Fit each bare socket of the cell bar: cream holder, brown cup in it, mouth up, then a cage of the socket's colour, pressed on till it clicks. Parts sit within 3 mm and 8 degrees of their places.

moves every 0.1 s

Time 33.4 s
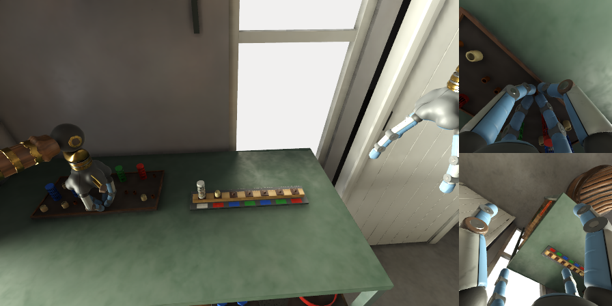C537 R626590363500600500400500510195t500390679i609500679m500609679r391500679e665542269 L386659381500600500510500400020t500520679i513500680m500480679r486498681e340582287

L500502503
L500503500
L500503499
L500502499
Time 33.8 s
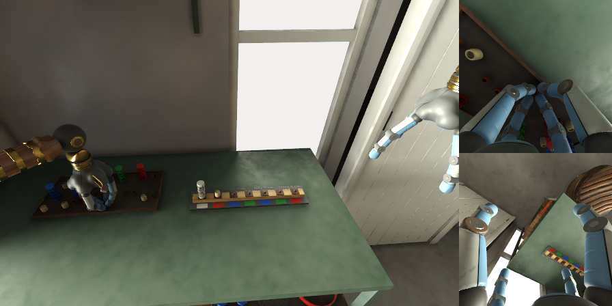C537 R626590363500600500400500510195t500390679i609500679m500609679r391500679e665542269 L386660382500600500510500400020t500520679i513500680m500480679r486498681e341582288

hold
L501500499
hold
hold
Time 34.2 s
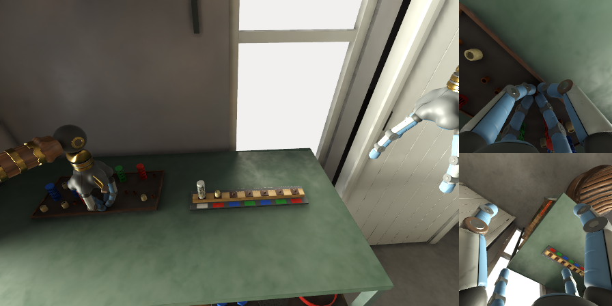C537 R626590363500600500400500510195t500390679i609500679m500609679r391500679e665542269 L386661382500600500510500400020t500520679i513500680m500480679r486498681e341583288

hold
Lt500495500i497500498m500505500r503502498
hold
Lt500495500m500505500
Lt500495500m500505500
